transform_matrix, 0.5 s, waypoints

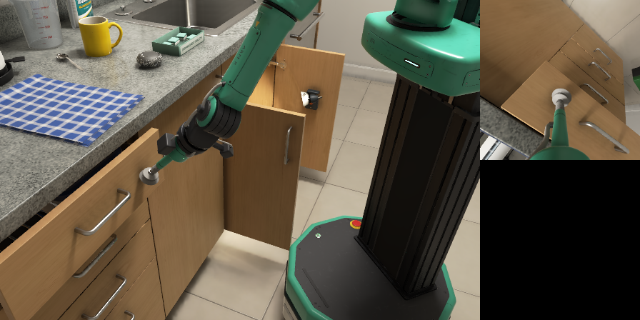R 685 -48 795, 49 -48 -73, 16 87 -47, 40. Camera 762 731 1378, -30 -76 -58, -93 36 1
matrix: -0.858 0.159 0.489 0.685 -0.116 0.867 -0.484 -0.048 -0.501 -0.472 -0.726 0.795; gripper: 0.040

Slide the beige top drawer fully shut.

matrix: -0.847 0.171 0.504 0.744 -0.123 0.859 -0.497 -0.106 -0.518 -0.483 -0.706 0.796
